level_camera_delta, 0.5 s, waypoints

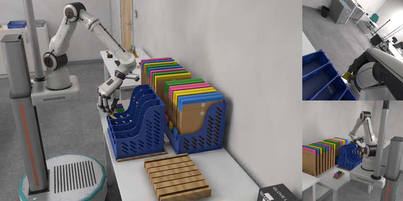R -229 747 1476, -3 100 7, -81 2 -59, 0, tips 21 57 177, 34 77 178, 9 78 177, -14 60 80, -31 60 72. Base. Camera 958, 0 42 91, 100 0 0

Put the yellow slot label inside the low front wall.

R497522436501532502500t502516495i498492497m499494497r500500500l501500500 B500500500
